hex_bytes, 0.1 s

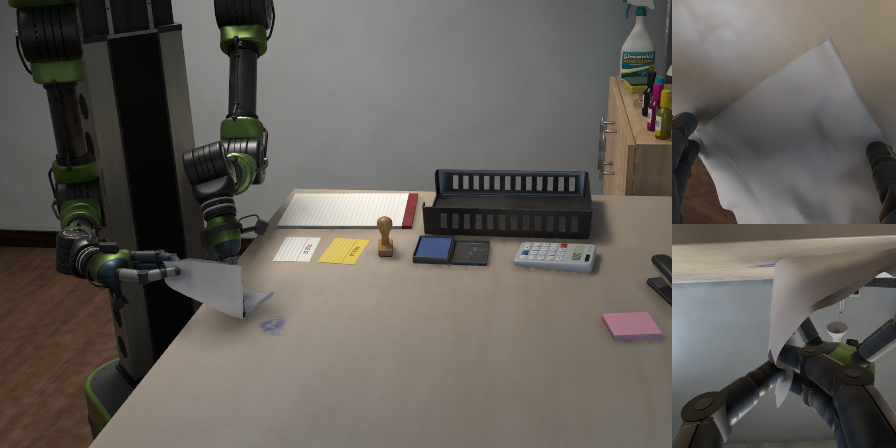R -321 624 1429, 98 -1 -21, 21 5 98, 0, tips 0 -7 146, 12 3 147, -12 4 147. L -236 696 1479, -2 100 4, 37 5 -93, 126, tips 0 75 145, 12 -74 146, -12 -74 147. Camera 714, -2 36 93, 100 6 0

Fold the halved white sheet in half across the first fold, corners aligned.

8057C57FF8007FD8C2FFF800800800800800800800800800800800800800800800000800800800800800800800800800
